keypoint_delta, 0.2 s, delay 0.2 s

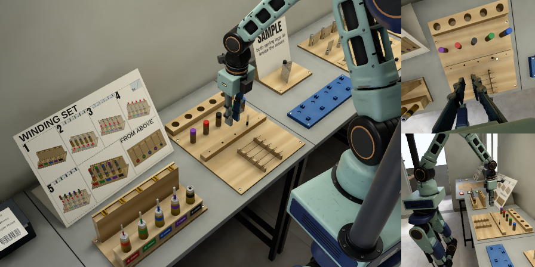R 107 902 999, 0 100 1, 73 0 69, 20. Base. Camera 1049, 1 70 72, 100 -1 0

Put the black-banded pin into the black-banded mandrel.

R548522578500499501500499501 B500500500
